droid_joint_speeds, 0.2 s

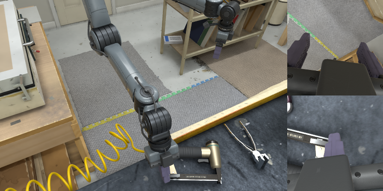R joints 17 11 34 64 9 -59 0, 506 -608 41, 30 -30 -91, -71 -71 0, 0. L joints 21 -6 -15 70 3 -92 14, 537 103 75, 0 0 -100, 0 -100 0, 94. Torso joints 642. Base. Camera 555 -901 733, -27 63 -73, 92 40 0

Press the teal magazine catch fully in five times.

[0.01, 0.00, -0.01, -0.01, 0.00, 0.00, 0.00, 0.99, 0.00, 0.00, 0.00, 0.01, 0.00, 0.00, 0.00, 0.00, -0.001, 0.000, 0.000, 0.00]
